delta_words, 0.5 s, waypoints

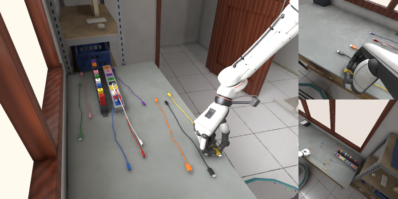R 263 642 501, 27 93 -24, -90 15 -40, 0, tips 24 49 155, 26 80 157, 9 62 96, -14 57 86, -30 58 77. Base. Camera 651, 0 61 80, 100 0 0

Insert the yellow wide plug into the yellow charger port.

R up 28 close 1t504527485i505476485m500502493r499502495l499502495 B500500500
